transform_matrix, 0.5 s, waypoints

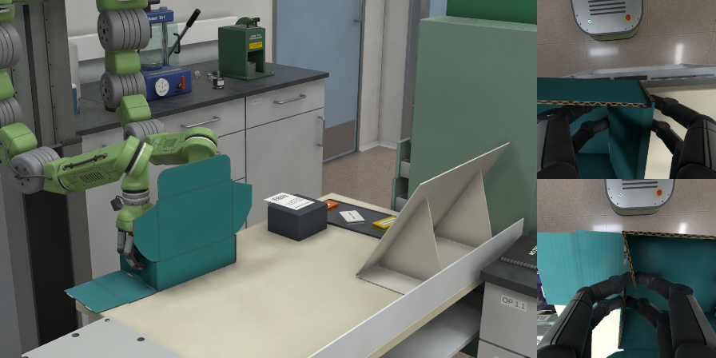R 486 -109 865, 1 1 -100, 2 100 1, 0, tips 19 3 141, 18 17 144, -18 3 140, -18 -11 140. L 471 98 840, 0 -1 -100, 10 100 -1, 47, tips 19 33 138, 18 -31 137, -18 -31 137, -18 32 142. Base. Camera 1729 -1087 1607, -62 71 -33, 75 66 0
right matrix: -1.000 0.020 0.005 0.486 0.020 1.000 0.006 -0.109 -0.005 0.006 -1.000 0.865; gripper: 0.000; thumb: 0.019 0.003 0.141; index: 0.018 0.017 0.144; middle: -0.018 0.003 0.140; ring: -0.018 -0.011 0.140
left matrix: -0.995 0.097 -0.004 0.471 0.097 0.995 -0.009 0.098 0.003 -0.009 -1.000 0.840; gripper: 0.047; thumb: 0.019 0.033 0.138; index: 0.018 -0.031 0.137; middle: -0.018 -0.031 0.137; ring: -0.018 0.032 0.142
base: 0.000 0.000 0.000

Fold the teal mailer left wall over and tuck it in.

right matrix: -1.000 0.020 -0.001 0.483 0.020 1.000 0.001 -0.108 0.001 0.001 -1.000 0.856; thumb: 0.019 0.010 0.137; index: 0.018 0.010 0.142; middle: -0.018 -0.009 0.134; ring: -0.018 0.000 0.135
left matrix: -0.995 0.097 0.002 0.472 0.097 0.995 -0.003 0.107 -0.002 -0.002 -1.000 0.832; gripper: 0.043; thumb: 0.019 0.031 0.135; index: 0.018 -0.028 0.134; middle: -0.018 -0.028 0.133; ring: -0.018 0.031 0.139
